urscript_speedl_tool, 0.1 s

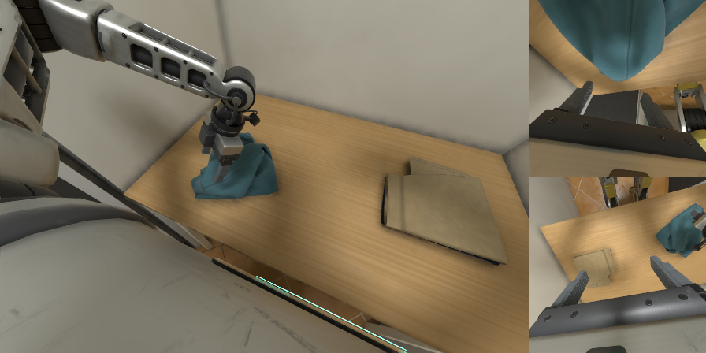R 231 18 127, 0 100 0, -92 0 40, 110. L -137 360 291, -43 90 -10, 46 12 -88, 85. Base. Head 23 55. Camera 495, 0 82 57, 100 0 0

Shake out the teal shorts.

speedl(in_tool([0.000, 0.000, 0.000, 0.00, 0.00, 0.00]), a=5) # right
rq_move(0) # right
speedl(in_tool([0.003, -0.002, 0.046, 0.00, 0.00, 0.00]), a=5) # left
rq_move(58) # left
set_base([0.000, 0.000, 0.00])
set_head([0.00, 0.00])
